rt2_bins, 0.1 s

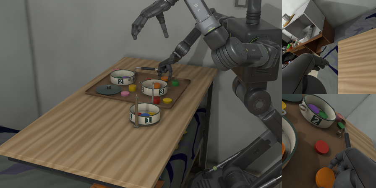R 348 -422 32, 0 0 -100, 81 -59 0, 27, tips 15 17 124, 15 75 125, 7 43 69, -10 40 61, -21 39 55. L 524 317 493, 0 0 -100, -100 0 0, 96, tips 15 12 123, 21 -106 124, 4 -106 125, -13 -107 122, -28 -104 102. Base. Camera 672 1602 832, -8 -91 -41, -100 9 1

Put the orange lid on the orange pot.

0 134 138 140 128 128 134 222 128 128 128 128 128 128 128 128 128 128 128 128 128 128 127 128 128 128 128 128 128 0 128 128 128 128 128 128 128 128 128 128 128 128 128 128 128 128 128 128
